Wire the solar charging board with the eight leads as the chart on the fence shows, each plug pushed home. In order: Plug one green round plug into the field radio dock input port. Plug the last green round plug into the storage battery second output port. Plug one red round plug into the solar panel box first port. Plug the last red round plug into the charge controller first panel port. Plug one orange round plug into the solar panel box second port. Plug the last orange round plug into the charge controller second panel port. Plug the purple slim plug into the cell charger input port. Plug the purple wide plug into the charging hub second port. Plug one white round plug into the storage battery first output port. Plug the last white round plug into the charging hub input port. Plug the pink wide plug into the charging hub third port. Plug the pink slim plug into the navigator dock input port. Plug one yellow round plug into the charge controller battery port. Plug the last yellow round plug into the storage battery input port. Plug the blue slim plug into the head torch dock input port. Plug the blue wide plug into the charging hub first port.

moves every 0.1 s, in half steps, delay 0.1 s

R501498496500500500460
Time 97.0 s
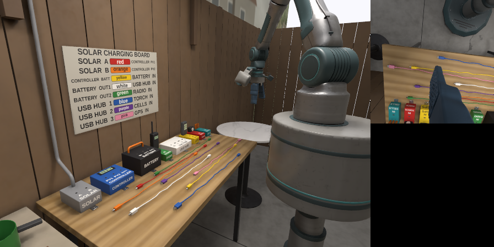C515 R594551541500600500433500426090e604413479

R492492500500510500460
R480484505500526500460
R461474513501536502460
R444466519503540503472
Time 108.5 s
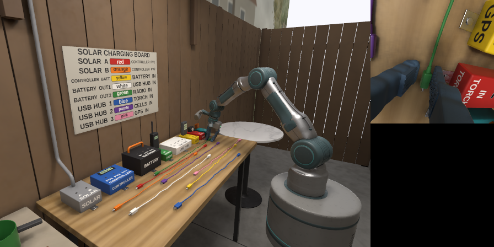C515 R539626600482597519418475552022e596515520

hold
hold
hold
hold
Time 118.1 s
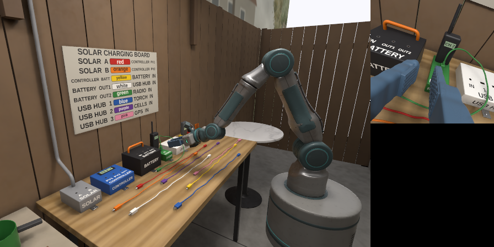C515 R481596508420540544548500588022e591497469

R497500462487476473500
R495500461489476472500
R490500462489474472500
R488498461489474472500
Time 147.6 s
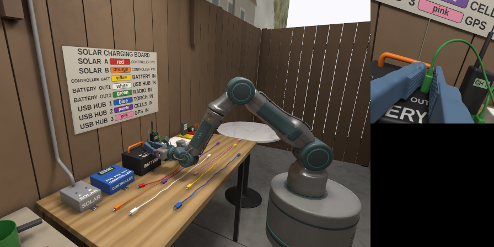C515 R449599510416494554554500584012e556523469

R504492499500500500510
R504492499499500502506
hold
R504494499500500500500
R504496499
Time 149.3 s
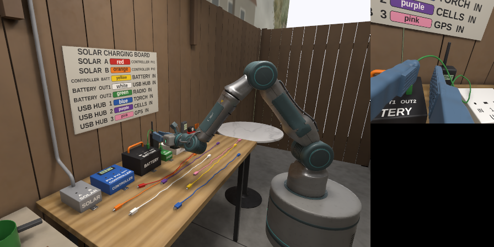C515 R464585507430507571572512569022e572507461

R524510519471526498500
R522510519469526499500
R524510519469526499500
R524508519471526500500
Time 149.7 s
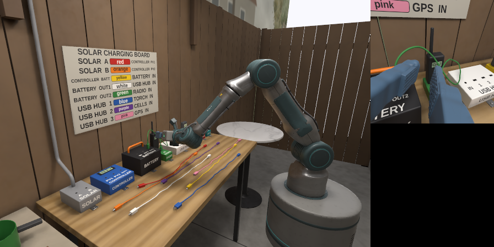C515 R469588512446526580584524549022e574506460

R524508517472526502500
R524510517472528502500
R524510517470528502500
R522510517470528502500
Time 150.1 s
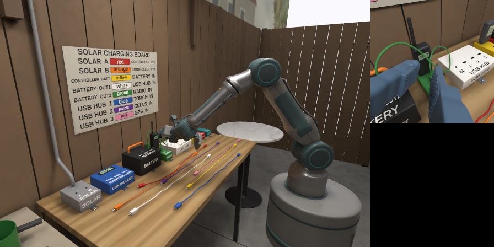C515 R474590515461542582591533526022e575505461

R522508517472526502500
R521508514474526503500
R521508514472528502500
R521508512472528502500
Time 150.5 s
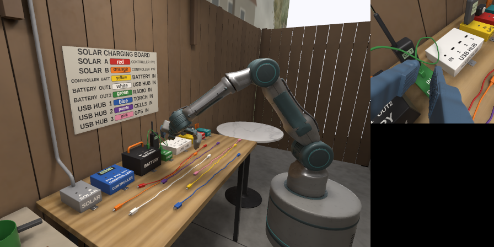C515 R477593518476558578593537501022e575505464

R521508514472528502500
R521508512472528502500
R519506512473528500500
R520506510473528500500
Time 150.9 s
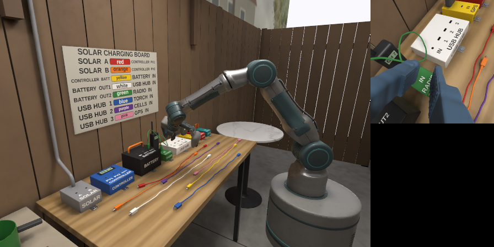C515 R481595521489572569590537475022e574506467

R518508509473528500500
R518506509471526500500
R516506509471524500500
R517504507470524497500
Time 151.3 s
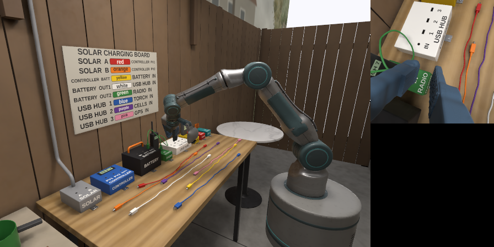C515 R484597523501584554582530452022e572509472

R517506505470524497500
R515504504469522499500
R515504504467522499500
R513504504467520499500
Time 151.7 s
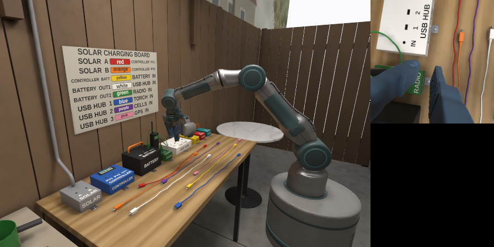C515 R487598524510594534573516434022e570511478

R512504503465518498500
R512502501465518500500
R510500501465516500500
R508500500465514500500
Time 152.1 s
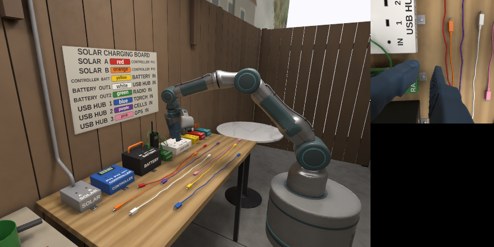C515 R489599525513599508563498422022e568515486

R507500498462512501500
R505498497464510502500
R505498497477506502500
R502498499
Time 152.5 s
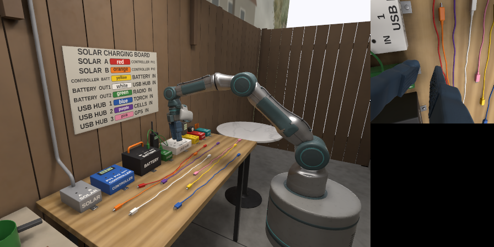C515 R490600525512598482556478420022e567520494

hold
hold
hold
B499506500
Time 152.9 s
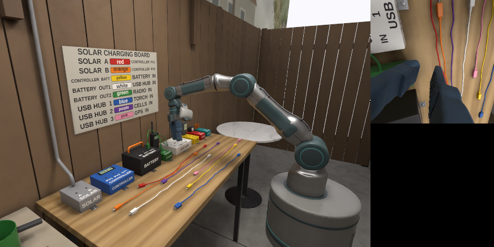C515 R490600524512597478555475420022e566521496

B497516500
B495528500
B493538501
B492548501
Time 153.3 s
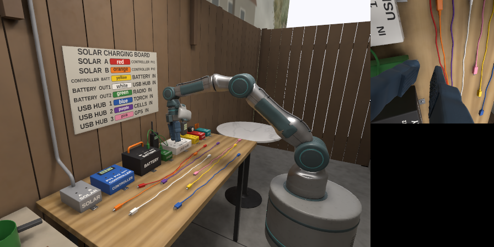C515 R488600521511597478555475420022e564521491

B490557501
B489563500
B488567500
B488570501
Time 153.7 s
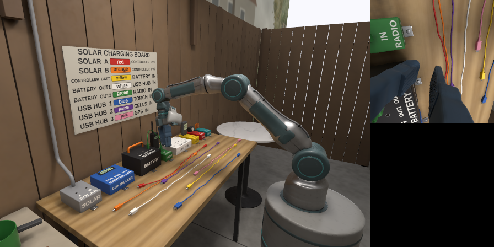C515 R475600500512597478555475420022e551521472

B488570501
B488567501
B489563501
B490557501
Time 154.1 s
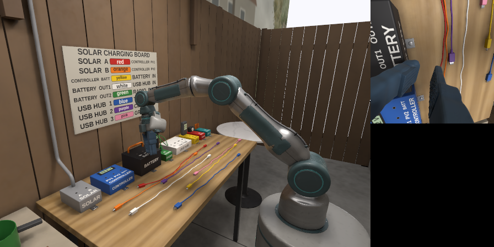C515 R459600476512597478555475421022e536521448

B492549501
B493539500
B495529500
B497517500
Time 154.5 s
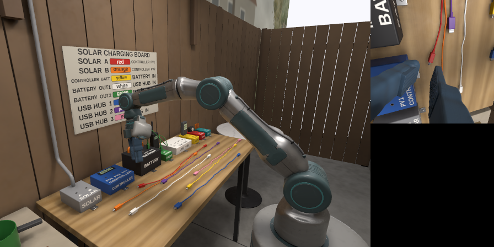C515 R448600458512597478556475421022e525521430

hold
hold
hold
hold
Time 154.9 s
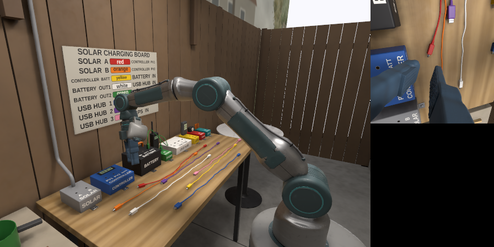C515 R446600454512597478556475421022e523521426

hold
hold
hold
R518534495499502502500
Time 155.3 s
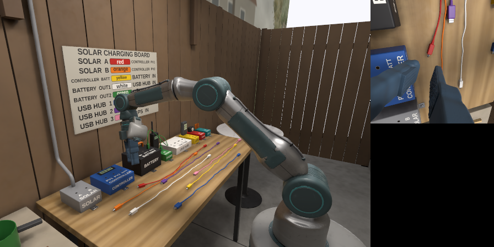C515 R446600454512597478556475421022e522521426

R534570491497504503500
R545590488497504503500
R542584491497504503500
R531570494499502502500
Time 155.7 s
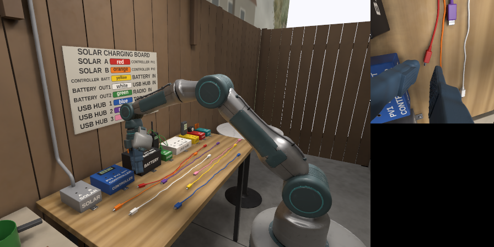C515 R450609453510597477555475420022e525518426

R518554501
R508536502
R503524503
R502514501
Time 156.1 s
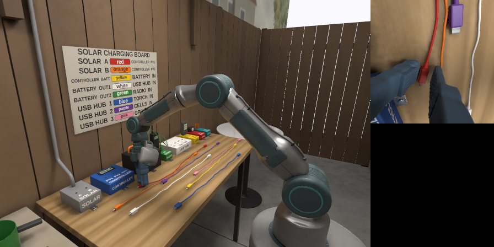C515 R455623452509597476554475419022e525519427

R502510501
hold
R502504499
R502504499500500500479
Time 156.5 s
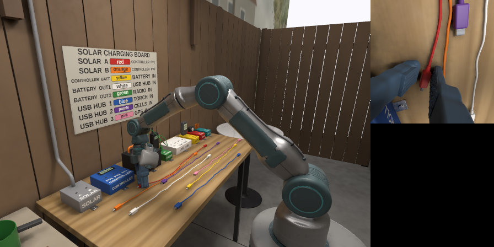C515 R455626453509597477554476419021e524520427

hold
hold
hold
hold
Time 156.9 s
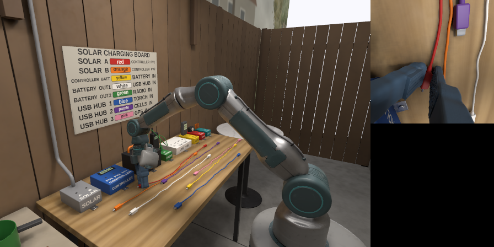C515 R455626453509597477554476419012e524520427

hold
R505486497
R506468495
R510444493
R515432492502498501500
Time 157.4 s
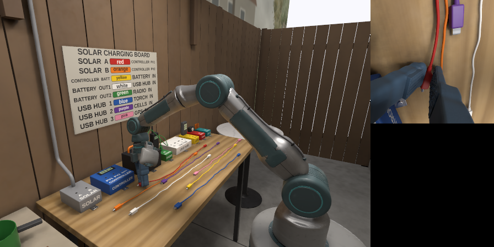C515 R455623452509597477554476419011e525519427

R516436501513494500500
R514450510525488499500
R509466511532482499500
R506474508534480497500
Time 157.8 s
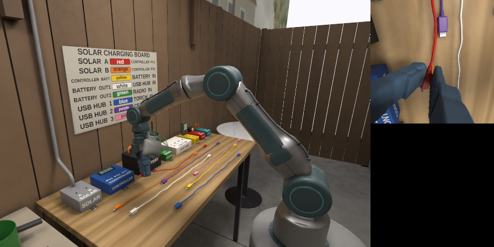C515 R458612453510599488558485420011e530512422

R503482505534478497500
R499484504534478497500
R498488501532476497500
R494488498532476499500
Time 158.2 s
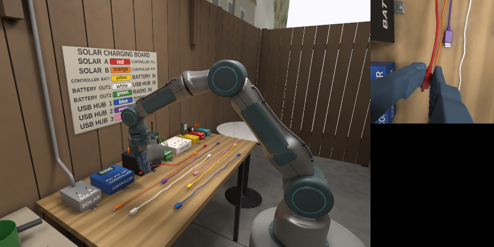C515 R458608454512598513570501429011e532508414

R492488498532474499500
R490486497530474498500
R489486495530474496500
R488486492528472498500
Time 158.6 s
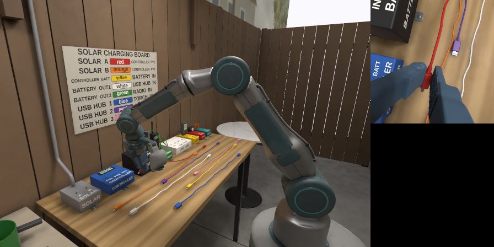C515 R456606453509593536582514444011e533505408

R484486489528472498500
R482486489528472498500
R481486488528472498500
R479486486528470498500
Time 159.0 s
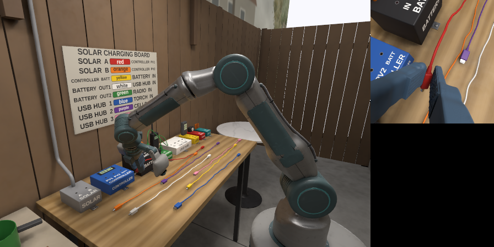C515 R452604451502584555592520466011e534504402

R480484482526470497500
R479484479526470497500
R477484479526472497500
R476486476526472497500
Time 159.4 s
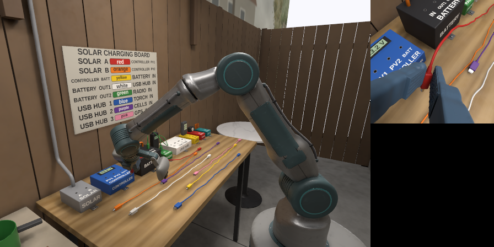C515 R447602447490572569597522490011e534504397

R474486474526470497500
R475484472528470498500
R474484469528470498500
R472484467526470497500
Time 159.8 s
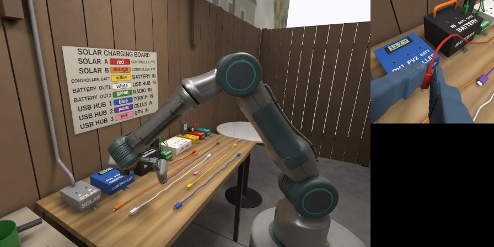C515 R441599442477559578597519514011e533504392

R473484465526470497500
R474484461525470499500
R473486459527470500500
R471486456527470500500
